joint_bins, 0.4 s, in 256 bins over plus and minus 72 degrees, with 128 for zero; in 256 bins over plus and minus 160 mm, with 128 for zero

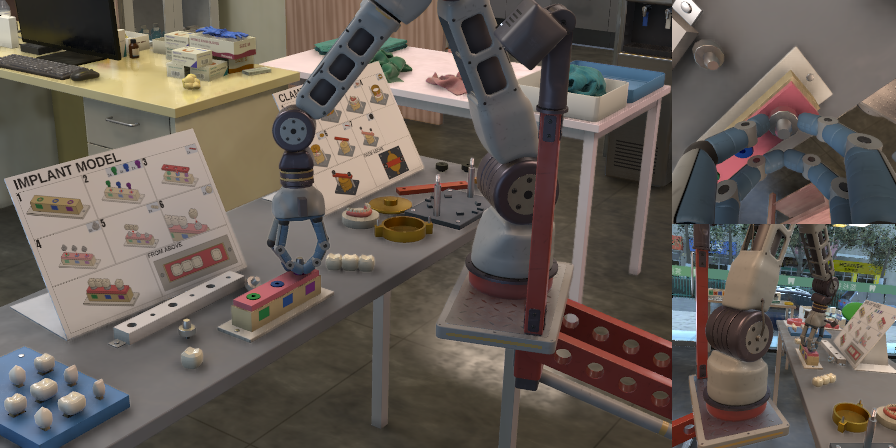R joints -27 15 127 12 40 167, 647 215 77, -8 11 -99, -87 -50 1, 23, tips 18 -19 146, 18 20 147, -18 5 142, -18 -6 142. Torso joints 369. Base. Camera 82 1786 826, 28 -88 -37, -95 -30 0

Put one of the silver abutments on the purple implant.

128 128 128 128 127 134 54 128 117 131 128 144 133 128 137 132 128 119 132 128 128 128 128
